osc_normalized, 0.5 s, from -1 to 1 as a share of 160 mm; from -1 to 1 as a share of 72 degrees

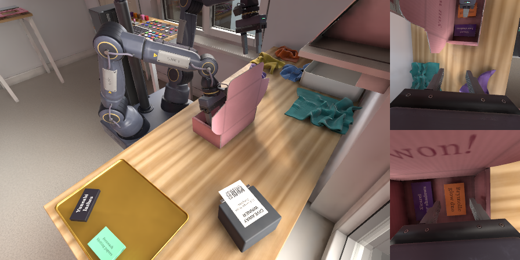R 463 30 56, 26 0 -97, 0 -100 0, 67. L 424 280 249, 34 -17 -92, -94 0 -34, 50. Base. Camera 854 -476 606, -52 51 -68, 72 70 -3

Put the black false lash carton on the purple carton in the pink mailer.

[-0.056, -0.366, 0.288, 0.000, 0.000, 0.000, -0.22, -0.001, 0.000, 0.001, 0.000, 0.000, 0.000, 0.08, 0.000, 0.000, 0.000]
